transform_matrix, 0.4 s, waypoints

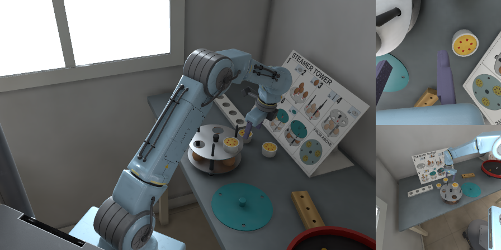R 616 -176 134, 4 14 -99, 96 -29 -1, 65. Base. Camera -368 -338 862, 73 31 -60, 41 -91 2
matrix: 0.291 0.956 0.035 0.616 0.945 -0.293 0.142 -0.176 0.147 -0.008 -0.989 0.134; gripper: 0.065
base: 0.000 0.000 0.000

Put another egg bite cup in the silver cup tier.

matrix: 0.290 0.956 0.039 0.674 0.946 -0.293 0.141 -0.223 0.146 -0.004 -0.989 0.069
